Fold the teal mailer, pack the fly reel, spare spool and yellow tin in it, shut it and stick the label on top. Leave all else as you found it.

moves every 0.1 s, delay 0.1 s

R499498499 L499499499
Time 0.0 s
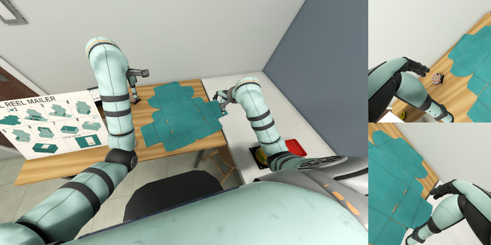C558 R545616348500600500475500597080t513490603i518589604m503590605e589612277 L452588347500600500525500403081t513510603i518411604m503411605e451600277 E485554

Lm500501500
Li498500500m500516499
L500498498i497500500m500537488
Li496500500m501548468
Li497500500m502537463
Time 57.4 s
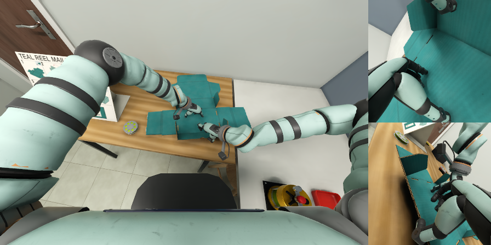C560 R524633310486598514434480573026t515512590i513565591m505537562e611560288 L514644341498599510400499495056t510507603i512412604m505463562e455543312 E500553

R499503508 Li505497498
R499503508 Li505497498
R499502506 Li505497498
R500499496t495503499 Li505497498
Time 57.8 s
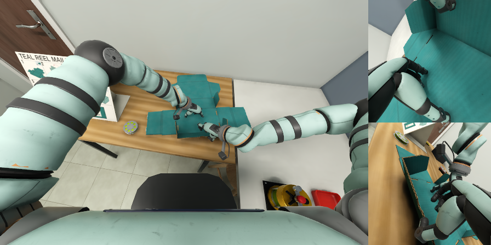C560 R524632310486598514434480573023t513515589i513565591m505537562e611560288 L514644341498599510400499495057t509507603i512411604m505463562e455544312 E500553

R501498484501499500500t495502499 Li505497498
R502513477t497500500e504515492 Li504497498
R502530477t501498501 Li503497498
R500530487t504496502 Li502498498
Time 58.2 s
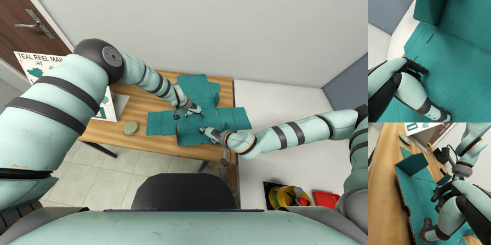C560 R524635303486598515434479572020t508518588i513565591m505537562e613564284 L514643341498600509400499495057t512507603i514411604m505463562e455543311 E500553

R499521499t505496502 Li502498498
R499510509
R499502514 Li503498498
R498497516 Li503498498
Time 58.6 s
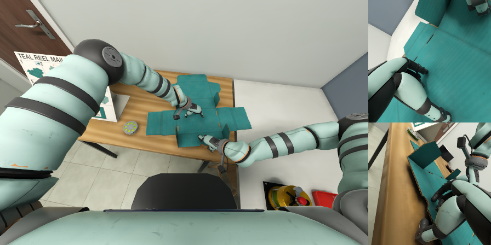C560 R524645301486598515434479572024t512514590i513565591m505537562e611571282 L514643341498600509400499495057t511507603i513411604m505463562e455543311 E500553

R498493515e496489509 Li503498499
R499487513500502500500 Li502498499
R500483512500504500500 Li502498499
R500483514500507500500 Li502498499
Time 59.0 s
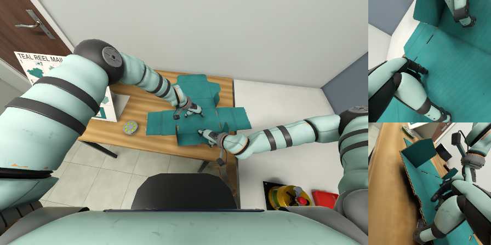C560 R524642307486598515435479573026t515512591i513565591m505537562e610567285 L514643341498600510400499495057t511507603i513412604m505463562e455543311 E500553

R500485516500508499500 Li502498499
R499489518497503497500 Li503498499
R497493520494496495500t497502499 L499511497i503498499
R497494521493492494500 Li503498499
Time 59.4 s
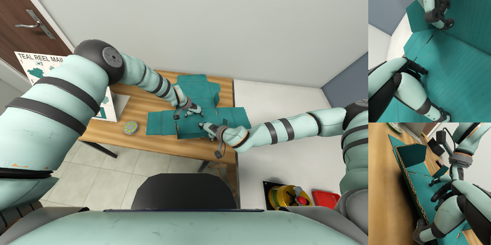C560 R524636313489598514440482578026t515512591i513565591m505537562e609563288 L514643341498600510400499495057t510507603i513412604m505463562e455543311 E500553

R497497519493492494500t496503499e481469520 Li503498499
R497507513491495492500e476476521 Li503498499
R499517506490498490500e474487519 Li503498499
R500521503492500492500 Li503498499
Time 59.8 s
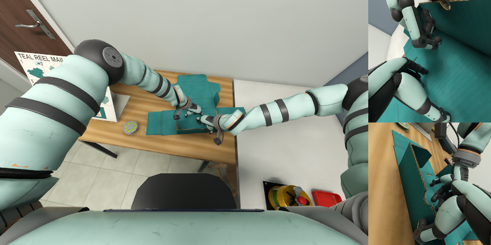C560 R524636319498600502432497573025t514513590i513565591m505537562e601552297 L514643341498600510400499495057t510507603i513412604m505463562e455543311 E500553

R500522502495500495500 Li503498499
R500519500 Li503498499
R500515500 Li503498499
R500511500 Li503498499
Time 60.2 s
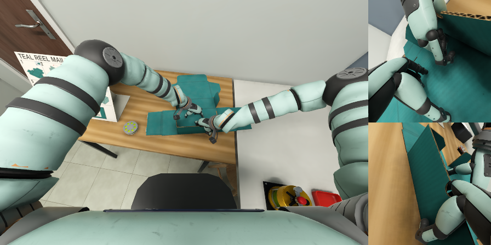C560 R524645320506600494432508573024t511514590i513565591m505537562e595554300 L515644341498600509400499495057t510507603i513412604m505463562e455543311 E500553

R500510500t501500501i500501501 Li503498499
R500511500499500500500 Li503498499
Rt501499501i500502502 Li503498499
Li503498499
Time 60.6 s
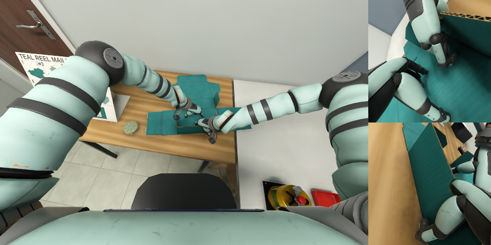C560 R523646321505600495432507573023t512514591i514564590m505537562e595555301 L514644341498600510400499495057t510507603i512412604m505463562e455544312 E500553

Ri499503502 Li503498499
Ri499504502 L499510499i503498499
R501510499t501500499 L497503502i503498499
L496493506t507496501i503498499
Ri499505503 L497477505i503499499
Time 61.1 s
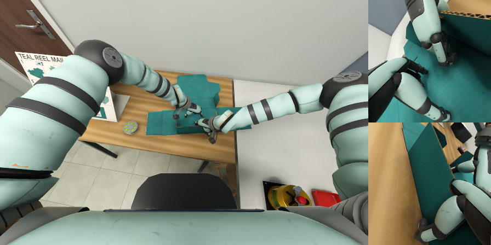C560 R523646320504600494432507573024t513513591i514564590m505537562e595555300 L514643341499600509400499495055t513505604i514411604m505463562e455543311 E500553

Rt501499500 L499462502t500501501i500500499
Ri499506503 L500454499t497502501i498501500
Ri499507503 L500454499i497501500
L499471500t497501500i498500500
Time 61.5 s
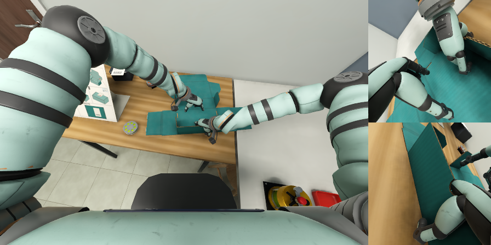C560 R523646320504600494432507573025t515513590i514564590m505537562e596555300 L514626342500600509400500495054t515506605i514416605m505463562e453530310 E500553

Ri499507503 L499490501
Ri499507503
Rt499501500i498508504
hold
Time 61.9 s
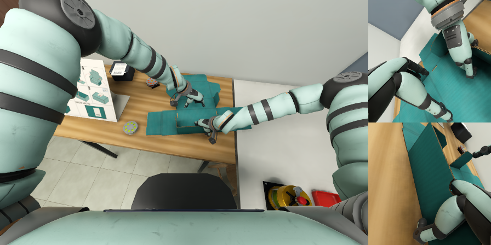C560 R523646320504600495432507573025t514513590i514564591m505537562e595555300 L513622342499600509400500495054t512506605i513415605m505463562e453524308 E500553

Ri498509504
Rt499501500 L500501501
hold
Rt499500500i498510504
hold
Ri498511504
hold
Ri498512504 Lt504498501i500498499m500500501
Lt527483501i502488495m500501513
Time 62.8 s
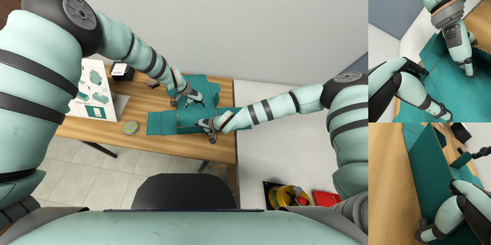C560 R523646320504600495432507573024t513513590i513564591m505537562e596555300 L514622342499600509400500495054t512506605i513415605m505463562e454524309 E500553

Lt547458490i506474486m498476538
Ri498513504 Lt546435474i508468479m498432537
Lt518426461i508473480m499413514
Lt491440465m501430491
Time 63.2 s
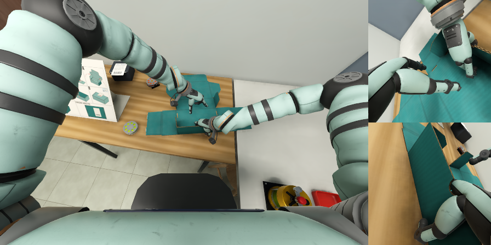C560 R523646320504600495432506573024t513513590i513564591m505537562e596555300 L514622342499600509400500495040t557473598i517396596m503445599e454524309 E500553

Rt500499500i498514504
Lt487486492i501496495m500491493
Lt492495498i501497496m500494493
Rt501500500i498515504 L494496503497496498500
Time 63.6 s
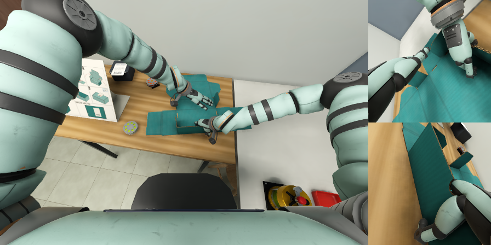C560 R523646320504600495432506573025t513513590i513564591m505537562e596555300 L514622342499600509400500495024t550415564i522381584m504376591e454524309 E500553

Ri498515503 L485489507491489494500
L480487511486483491500e471501503
L481492514483479488500t500500499e472508504
Ri498515504 L482497516481476487500e476513504
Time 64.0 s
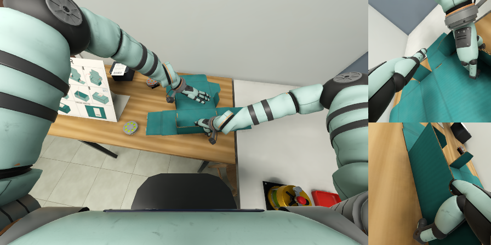C560 R523646320504600495432506573025t514513590i513565591m505537562e595556300 L509618345507600497402506480024t547413563i523381584m504372585e446524310 E500553

L484500517480476487500e478517504
L485501517480476487500e475520503
Rt500501500 L486504516481476487500
R501511500 L487505516481476486500
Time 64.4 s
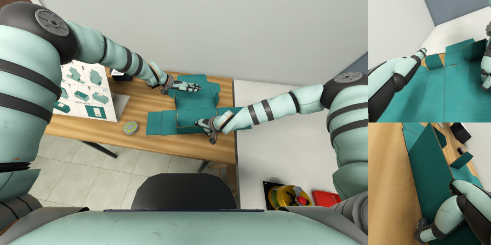C560 R523646320504600495432506573026t514513590i513566591m505537562e596555300 L503617351531592474418512443024t547413562i523381584m504371585e436531311 E500553

Ri498515504 L488507516481476486500
L489509515481476487500
L489510515481476487500
L491512515481476487500
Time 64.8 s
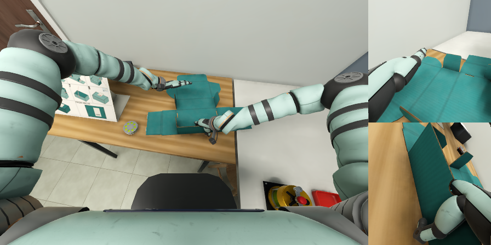C560 R523646320504600495432506573025t514513590i513565591m505537562e596555300 L499620357559573466447504415024t547413562i523381584m504371585e428540312 E500553

L492514515481476487500
L496517513483478488500
L500521511486482491500
L502518508491489494500
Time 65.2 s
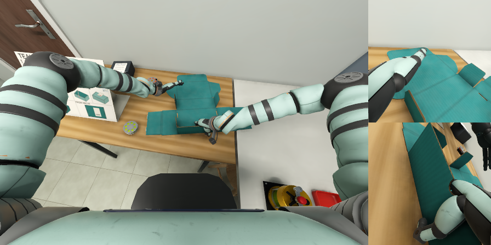C560 R524646320504600495432506573025t514513590i513565591m505537562e596555300 L496625364582550474479484404024t547413562i523381583m504371585e425550311 E500553

L501508504496495497500
L501502501
L500500500i500498497
hold
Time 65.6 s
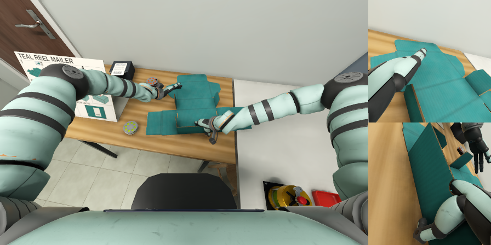C560 R523646320504600495432506573025t514513590i513565591m505537562e596555300 L497630366588543479488476404024t547413562i523381583m504371585e426556311 E500553

L501504499
L504511497
L505515495
Rt500500499 L506516495
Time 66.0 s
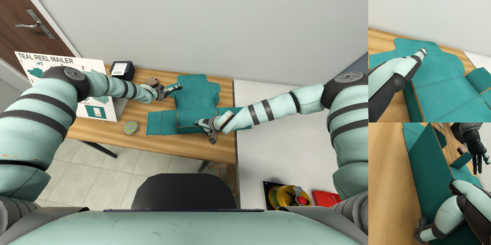C560 R523646320504600495432506573025t514513590i513565591m505537562e596555300 L498632365587543479488477404024t547413562i522381583m504371585e426558310 E500553

L505514493
L502507491e496505498
L500502488502502501500t502501500e492500498
Rt500499500 L499501486506505502500t502500500
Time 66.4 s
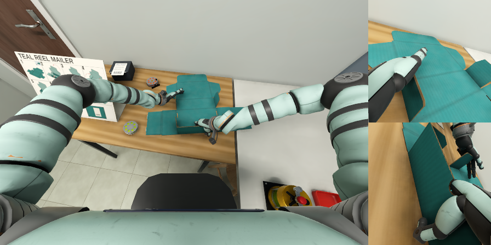C560 R523646320504600495432506573025t515513590i513565591m505537562e596556300 L500637362587544479488477403025t548414562i522381583m504371585e426562310 E500553

L498501484509508503500t501500500i500498498
Rt501499500 L497500482512510504500t499499501
L496501480514512504500i500499498m500499500
L496501479517513503500t494498501i499502501
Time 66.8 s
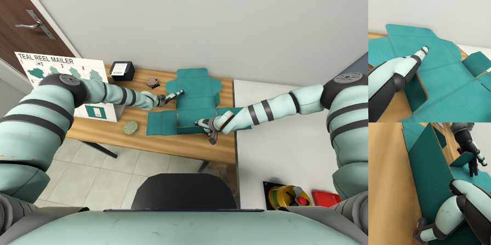C560 R523646320504600495432506573025t515513590i513565591m505537562e596556300 L498636356582552476478490403027t552415562i523379582m504371584e421561308 E500553

Rt501500500 L496501477519515501500t490496501i499502501
Rt501500500 L496502476520516500500i500499497
Rt501500500 L497504476519516499500t492497500i500497495m499505506
Rt501500500 L497506476517516497500t495498500i500497494m499505507
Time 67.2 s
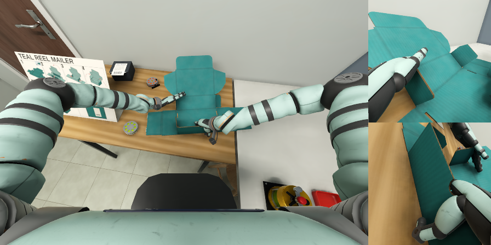C560 R524646320504600495432506573026t517513590i513565591m505537562e596556300 L495635349574563476457517411026t548413563i522382585m504367580e413562306 E500553

L497508477516516496500t496498500i500498497
L498510479515515496500t499500500m498505506
L499512481512513497500t501500500m498506507
L499512483508511498500t503501500m498506506
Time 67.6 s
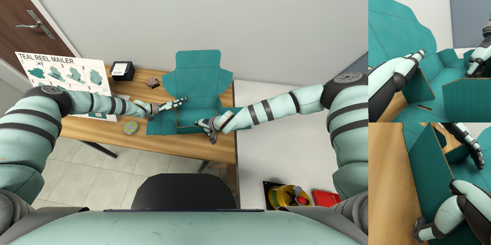C560 R524646320504600495432506573026t518513590i513566591m505537562e596556300 L494637340571567477439541432024t542411563i522379581m505370584e410567304 E500553

L500511485505508498500t504501500
Rt499501500i498514504 L501509488504506498500e504506500
L502508492507505500500m498501500
L502510495512504503500
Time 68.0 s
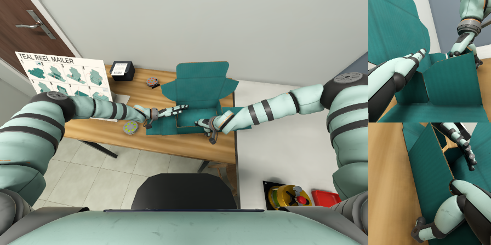C560 R524646320504600495432506573026t518513590i513566591m505537562e596556300 L494640333570568477433550445023t546412563i522379581m504374589e410570303 E500553

L501511498515503504500t501500500m498500500
Rt499500500 L500512502516502504500m499500501
L500512505512502503500
Rt499500500 L500514503507501502500
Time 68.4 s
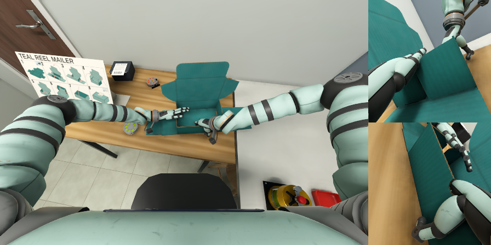C560 R524646320504600495432506573025t517513590i513566591m505537562e596556300 L494643333566575490429558461023t546412562i522379581m503373587e409573301 E500553

Rt499500500 L501514501504500501500t501502502m499501501
L500514499
Lt504503503
Rt499499500 Lt505503503
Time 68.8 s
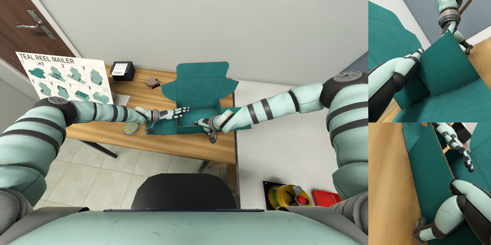C560 R524646321504600494432507573025t516513590i513565591m505537562e596555301 L494644335565576495427559466022t542410560i522379581m504372586e409574301 E500553

Lt505504504m497502502
R501508500500500499500 Lt505504504
R500501501500500500500
R500491502t501500501 Lt507506505m497501502
R500480502t499498501i499507501e500480502
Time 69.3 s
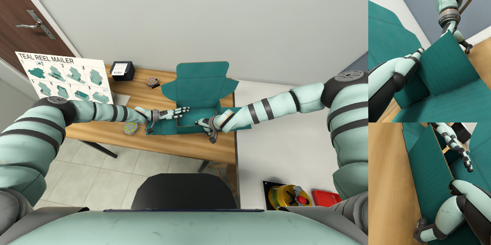C560 R523645320504600494432507573027t515513590i513569593m505537562e596555301 L494644335564576495427559465022t545410560i522379581m504372586e408573301 E500553

R499468501t499503500i502488496m500500499 Lt506506506
R499459500t498509499i503478493m500500497 Lt506506506
R506459502500497500500t500516497i504476491 Lm497502503
R518465505502492502500t499498500i500502500m500500501 Lt505506506m497503503
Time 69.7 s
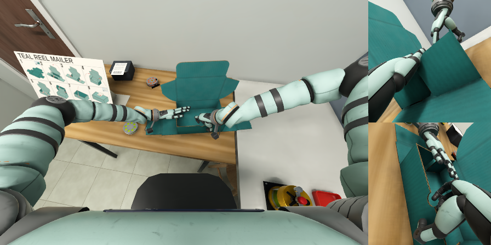C560 R523632320504600495432507573024t514515591i513566592m505537561e597543300 L494643335564576495427559466024t546412562i522379581m504370585e408573300 E500553

R533474511504486503500t500494501i499507503 Lt506506505m497503503
R548484515505480504500t499491501
R557493519507477506500 Lm496502502
R560500521508476506500e503475488
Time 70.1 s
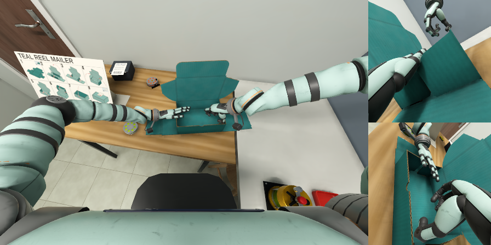C560 R537621324500600501418500558023t514514591i513565591m505537562e606528290 L494643335564576495427559465025t546413563i522379581m504372586e408573301 E500553

R559505521508476505500e502492495
R558510519507477504500e511515495 Lt506505503
R557517517506478504500e517533494 Le502513497
R556523516506478504500e515545497
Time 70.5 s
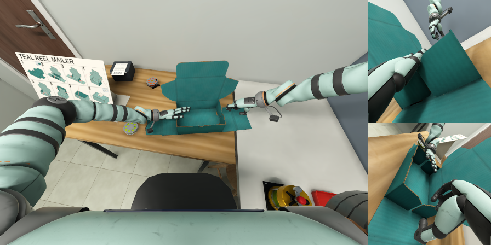C560 R563623333489599512404486524025t513513590i513565592m505537562e610525286 L494643335564576495427559465025t546413563i522379581m503371586e408573301 E500553

R548526514505481504500e507547502 Lt506504503m497502502
R535529510504486503500
R521527507503492502500 Lt506504503
R510524505 Lt506505504
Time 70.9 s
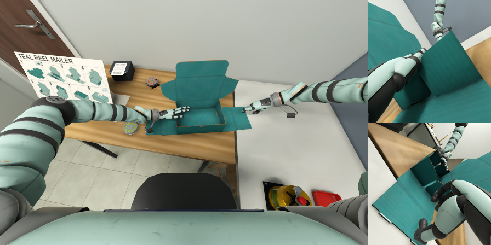C560 R584634339479597515402480495025t513513590i513565592m505537562e613545286 L493643335564576495427559465025t547413562i522379581m503371586e408573300 E500553

R503517503500499499500 L500515497501500500500m498502502
R500507502 Lt506505504
Lm499502503
Lm499501502
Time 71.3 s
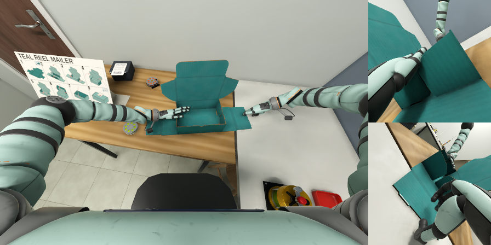C560 R587642340478596515403479491025t513513590i513565592m505537562e611553288 L494643335564576495427559465024t548413561i522379581m503372586e408573300 E500553

Lt505505504
Lt505505505
R499500500 Lt505505505m497502502
R499506500
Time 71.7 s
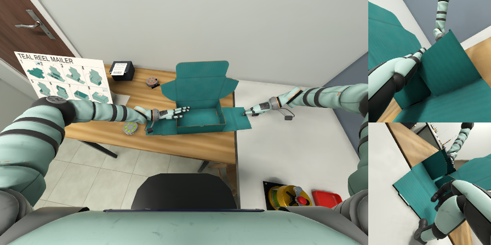C560 R587641340478596515403480491025t513513590i513565592m505537562e611553288 L494643335564576495427559466025t547412562i522379581m505370585e408573300 E500553

R498512500501500500500
R497511500 Lt505505504
R495507500 Lt504506505
R492503500
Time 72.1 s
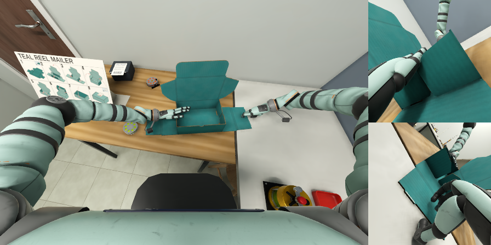C560 R587645340478596516403480491025t513513590i513565592m505537562e610556289 L494643335564576495427559466025t547412562i522379581m504371585e408573300 E500553

R488502499 Lt506506504m497502503
R487502499 Lt509506504
R488502500 Lt510506503
R492500500 Lt511506503m496502503
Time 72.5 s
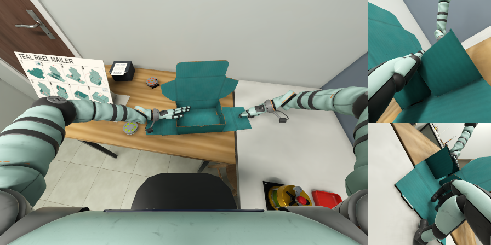C560 R583646340479596516402480491025t512513590i513565592m505537562e610555289 L494643335564577495427559466026t543413564i522379581m505369584e408573301 E500553

R495498500t502501500 Lt509506503m496503504
R495492500t502502500
R494484500 Lm495504505
R491479499t501504499
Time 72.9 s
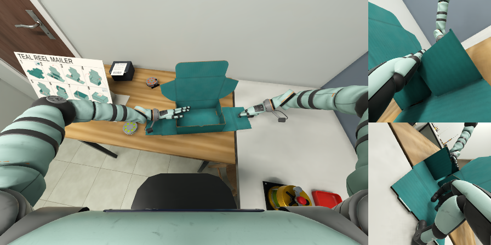C560 R582644339479596517402480491027t513511591i513565592m505537562e610553289 L493643335564577495427559466026t544413564i522379581m505370584e407573300 E500553

R487476499 Lt509506503
R483477499499500501500t500506498 Lt510506503m495504504
R482480498
R494486499t501507498 Lm495504504
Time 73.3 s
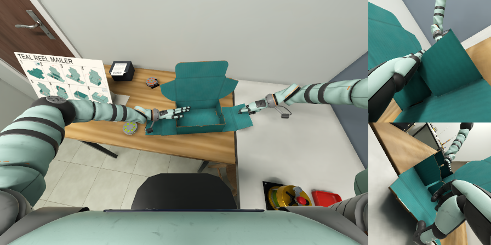C560 R578635339479596517402480492028t514510592i513565592m505537562e612545287 L493643335564577495427559466026t544413564i522379581m504371585e407573300 E500553

R510496501t502506498 Lt508505502m496503502
R520515502t500501500 Lt508505502m496503502
R521531502t499498501 Lt508504501
R512531501t499497501e492527507 Lm497504503
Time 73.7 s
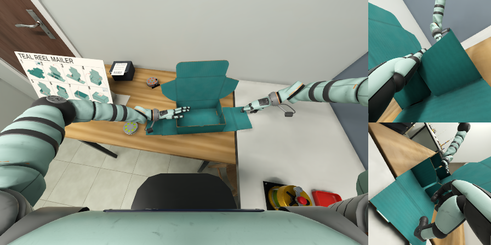C560 R582634339478596516403479491022t514516589i513565592m505537562e613546287 L494643335564577495427559466025t547413563i522379581m503373586e408573301 E500553

R500522501e492517506
R490510500 Lt506505503m497503503
R484502499 Lt505505504m497501502
R483496499 Lm498500501
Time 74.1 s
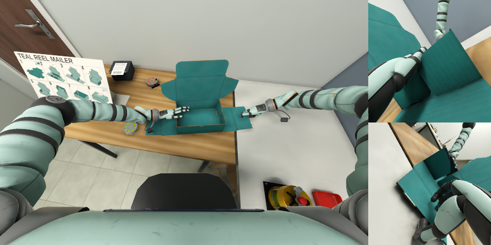C560 R583644339478596516403479491024t513514590i513565592m505537562e610554289 L494643334564577495427559466023t548412561i522379581m503374587e408573300 E500553

R483492499
R483484499 Lt506505504m498502503
R485474499t500504499 Lt505505504
R481464498 Lt505505504m498503504
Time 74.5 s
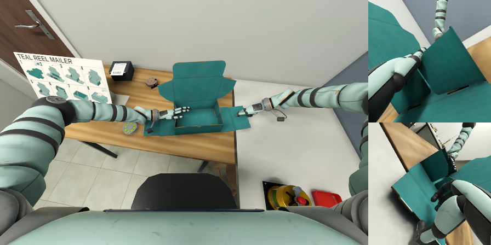C560 R578641339478596516402480491028t513510591i513565592m505537562e610550288 L493643334564577495427559466025t548413562i522379581m503372586e407573300 E500553

R474458497t500505499 Lm498502503
R468458497t500505499 Lt505504503
R462461496 Lm497502502
R456467495t501504499 Lm497502502
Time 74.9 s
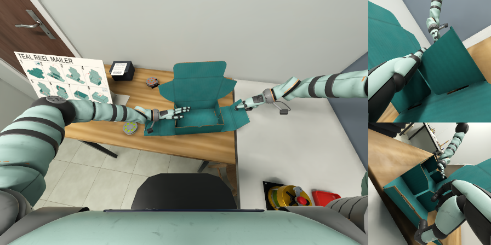C560 R569624338479596516402480491025t512513590i513565592m505537562e612536286 L494643334564577495427559466025t548413562i522379581m504371586e408573300 E500553

R452474496 Lt503504504
R450484496
R451492496 Lt502504504
R456499497t502500500
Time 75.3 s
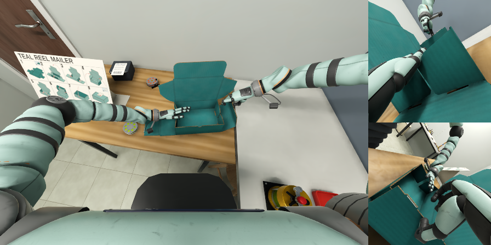C560 R549613336478596516402480491023t513515590i513565592m505537562e608528288 L494643335564577495427559466025t548413562i522379581m504371585e408573300 E500553

R462504497 Lt503504504
R472509498t501499501 Lt504504504
R483509499
R497501500t500498501 Lt504504503
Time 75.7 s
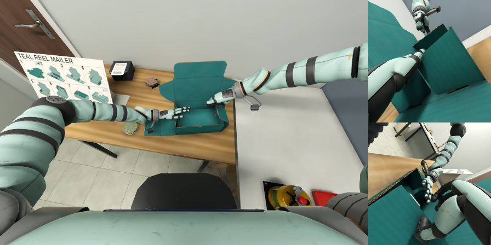C560 R532615335478596516402480491023t514515590i513565592m505537562e602529294 L494643334564577495427559466025t545413563i522379581m504371585e408573300 E500553

R509490501 Lm497503503
R519482502500500502500t500498501 Lt503503503
R526479503500499503500 Lt505503503
R537479505499499506500 Lm496502503
